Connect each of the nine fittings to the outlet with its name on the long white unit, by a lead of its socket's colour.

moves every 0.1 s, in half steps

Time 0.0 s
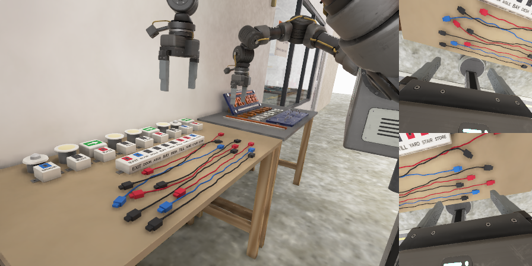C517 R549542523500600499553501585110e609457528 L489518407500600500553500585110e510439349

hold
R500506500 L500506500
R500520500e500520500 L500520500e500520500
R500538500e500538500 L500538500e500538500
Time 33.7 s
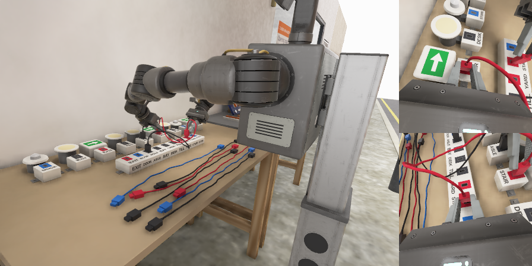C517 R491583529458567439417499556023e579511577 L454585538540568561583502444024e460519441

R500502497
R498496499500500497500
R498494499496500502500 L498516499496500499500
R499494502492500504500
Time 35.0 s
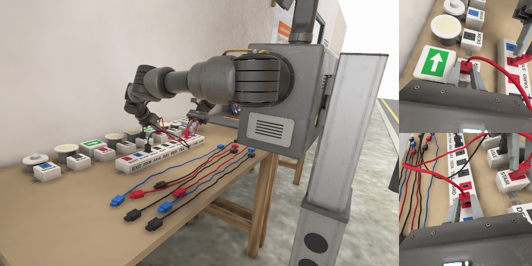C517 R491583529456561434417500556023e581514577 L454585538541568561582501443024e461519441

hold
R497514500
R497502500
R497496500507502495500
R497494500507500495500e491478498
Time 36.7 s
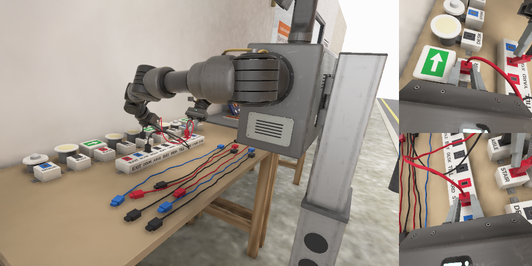C517 R491583529462573444417500556023e576507576 L454585538541568561582501443024e461519441

R499526502
hold
hold
R497526500
R497522500
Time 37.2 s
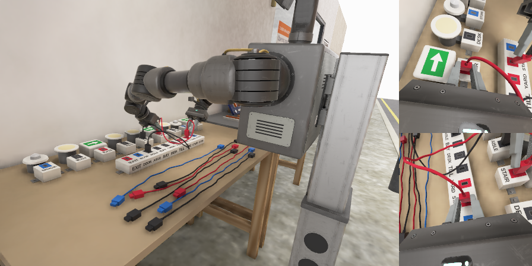C517 R492583529461572443417500556023e576508576 L454585538541568561582501443024e461519441

R497508500
R497500500
R497496500500500500500
R497494500495500503500
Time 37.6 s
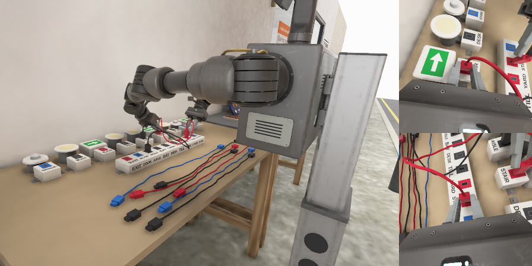C517 R491583529462573444417500556023e576507576 L453585538542567561582500443024e461519441

R499498502492500504500
R499500502492500504500
R497502500493500505500
R496502502493500505500
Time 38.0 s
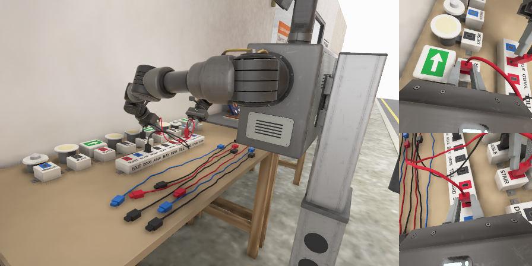C517 R491582529459569440417500556023e578509577 L453585538542568561582500443024e461519441

R497502500492500507500
R497500500491500505500
R499502502492500504500
R496500502492500504500
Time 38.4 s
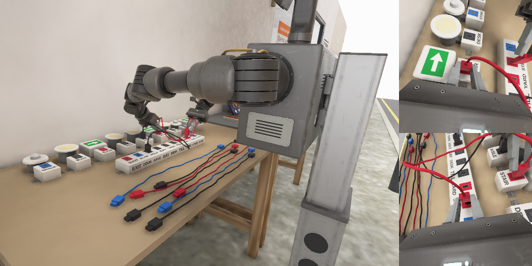C517 R491582529457565437417500556023e580512577 L454585538542568561582500443024e461519441

R497502500493500505500
R499502502493500505500
R499502502493500505500
R498502503492500504500
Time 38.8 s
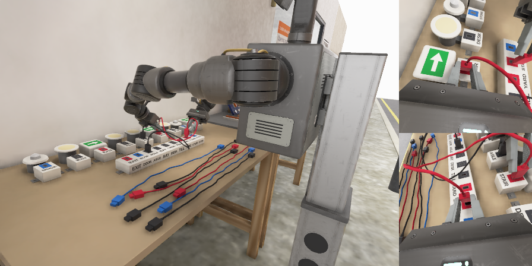C517 R491582529455560434417500556023e582514578 L454585538542568561582500443024e461519441

R497508500
R497516500496500502500
R497524500e497508498
R499526502
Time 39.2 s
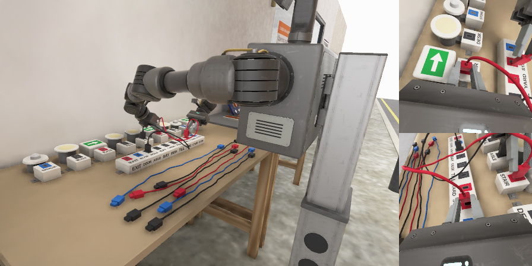C517 R491583529453556432417499556023e582516577 L454585538541568561582501443024e461519441

hold
hold
hold
R499512502
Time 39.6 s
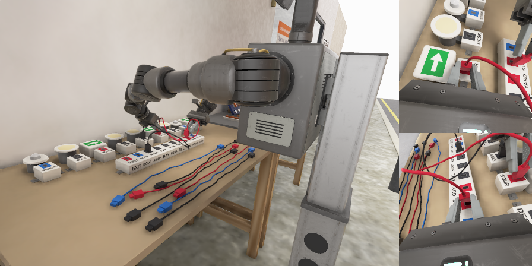C517 R491583529453555431417499556023e582516577 L454585538541568561582501443024e461519441

R499502502
R499496502505500494500
R499494502507500495500
R496494502507500495500
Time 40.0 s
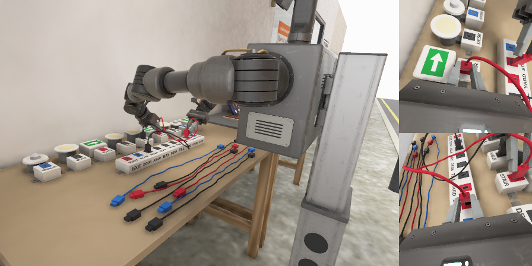C517 R491582529455559434417500556023e582514577 L453585538542568561582500443024e461519441

R496498502507500495500
R496500502507500495500
R498500503507500495500
R498502503507500495500
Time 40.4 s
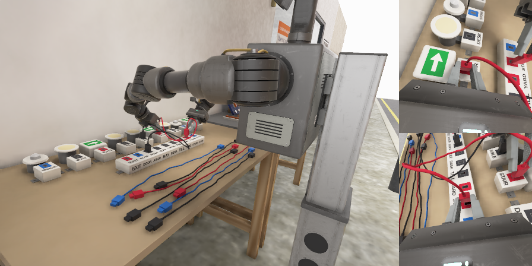C517 R491582529457564436417500556023e580512577 L453585538542568561582500443024e461519441

R498500503507500495500
R496500502507500495500
R496500502507500495500
R496508502505500497500
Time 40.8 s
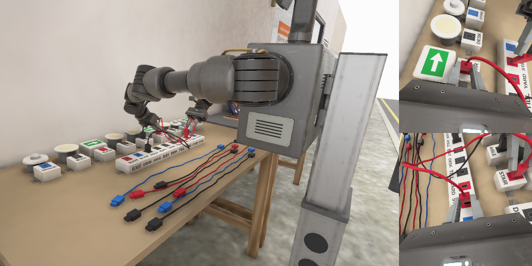C517 R491582529459568439417500556023e578509577 L453585538542568561582500443024e461519441

R499514502
R499522502
R499526502
R499526502
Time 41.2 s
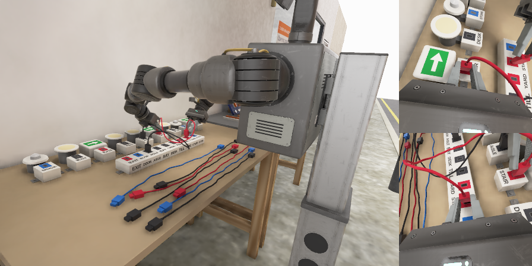C517 R491583529458567439417499556023e578510577 L454585538541568561582501443024e461519441

hold
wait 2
R499514502
R499504502
R501498498
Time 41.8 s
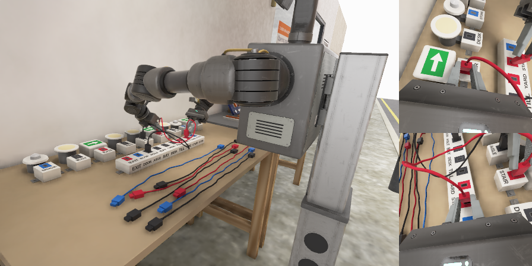C517 R491583529458568439417499556023e578510577 L454585538541568561582501443024e461519441

R505496497
R505500497
R503508500
R499520502
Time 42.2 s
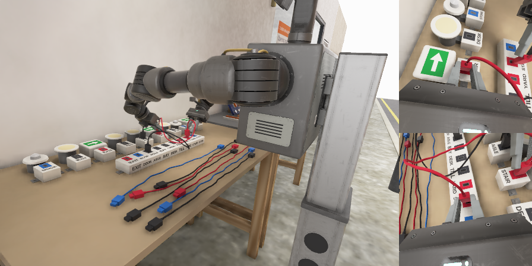C517 R492583528459569440417500556023e579510577 L454585538542568561582501443024e461519441

R497524500
R497526500
hold
R497526500 L500514500
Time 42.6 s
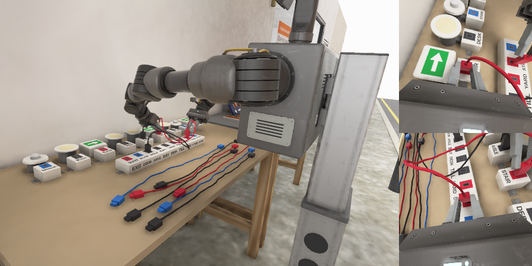C517 R492583528458567439417499556023e580511577 L454585538541568561582501443024e461519441

hold
hold
R496504502e493488499
R495484503e496474499
R493462502
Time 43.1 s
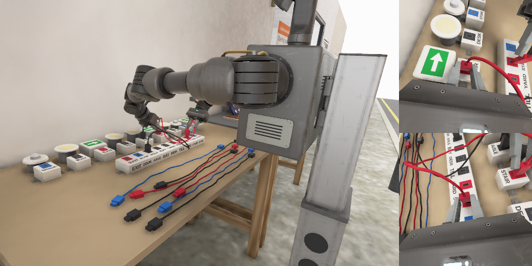C517 R492582529459568440417500556023e579509577 L453585538542568561582500443024e461519441

R493448502
R498464503
hold
hold
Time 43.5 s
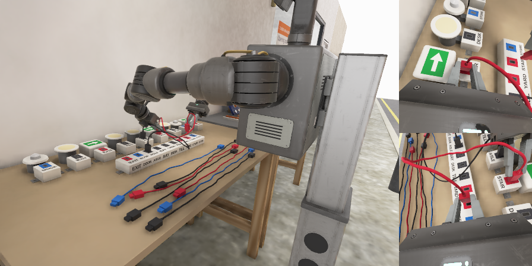C517 R491575529459569440417500556023e580505577 L454585538541568561582501443024e461519441

R497502500
hold
hold
hold
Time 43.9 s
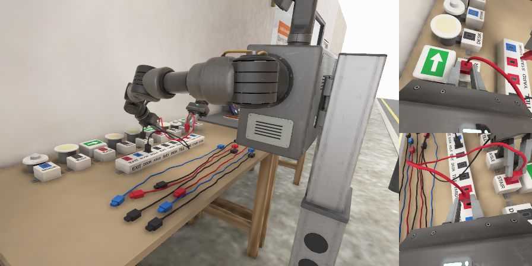C517 R491575529459569440417500556023e580505577 L454585538541568561582500443024e461519441

hold
hold
hold
hold
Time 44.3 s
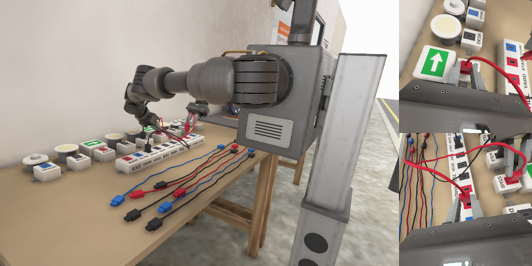C517 R491575529459569440417500556023e580505577 L454585538541568561582500443024e461519441

hold
hold
R499516504501500498500
R499532507
R499538507501500498500
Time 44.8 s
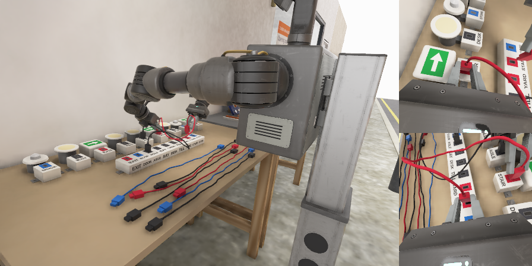C517 R491579529459569440417500556023e579506577 L454585538541568561582500443024e461519441

R498536506501500498500
R496526505
R498522503
R499522502
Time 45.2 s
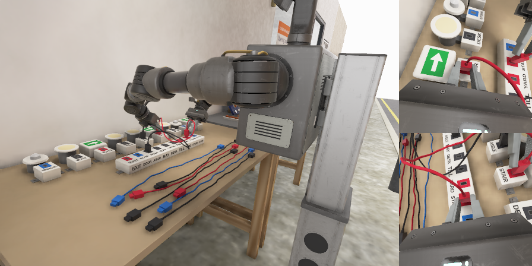C517 R491584530460569440417500556023e578509577 L454585538541568561582500443024e461519441

R500524500
R499522502
hold
hold
